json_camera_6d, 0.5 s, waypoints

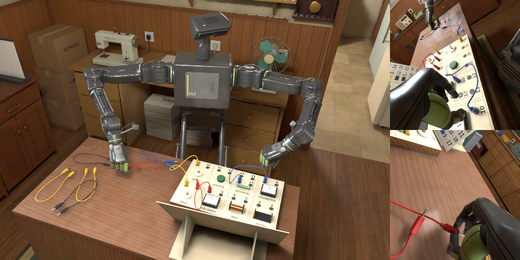R -327 187 1464, -2 81 58, 36 55 -75, 1, tips 17 35 106, 18 57 107, 7 44 64, -10 41 57, -21 41 52. L 317 153 1371, -3 80 60, 100 7 -5, 12, tips 14 -28 125, 15 -66 126, 6 -43 74, -10 -40 66, -21 -39 59. Base. Camera 1827, 1 -82 -58
{"right": {"position": [-0.327, 0.187, 1.464], "rotation": [0.933, -0.193, 0.303, 0.358, 0.552, -0.753], "gripper": 0.001, "thumb": [0.017, 0.035, 0.106], "index": [0.018, 0.057, 0.107], "middle": [0.007, 0.044, 0.064], "ring": [-0.010, 0.041, 0.057], "little": [-0.021, 0.041, 0.052]}, "left": {"position": [0.317, 0.153, 1.371], "rotation": [0.085, -0.593, 0.801, 0.996, 0.074, -0.051], "gripper": 0.012, "thumb": [0.014, -0.028, 0.125], "index": [0.015, -0.066, 0.126], "middle": [0.006, -0.043, 0.074], "ring": [-0.010, -0.040, 0.066], "little": [-0.021, -0.039, 0.059]}, "base": [0.000, 0.000, 0.000]}

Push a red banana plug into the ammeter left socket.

{"right": {"position": [-0.327, 0.187, 1.463], "rotation": [0.934, -0.193, 0.302, 0.358, 0.552, -0.753], "gripper": 0.000, "thumb": [0.019, 0.047, 0.100], "index": [0.020, 0.046, 0.102], "middle": [0.007, 0.045, 0.063], "ring": [-0.011, 0.042, 0.056], "little": [-0.021, 0.042, 0.051]}, "left": {"position": [0.318, 0.153, 1.372], "rotation": [0.085, -0.593, 0.801, 0.996, 0.073, -0.051], "gripper": 0.012, "thumb": [0.015, -0.028, 0.125], "index": [0.015, -0.065, 0.126], "middle": [0.006, -0.043, 0.074], "ring": [-0.010, -0.040, 0.065], "little": [-0.021, -0.039, 0.059]}, "base": [0.000, 0.000, 0.000]}
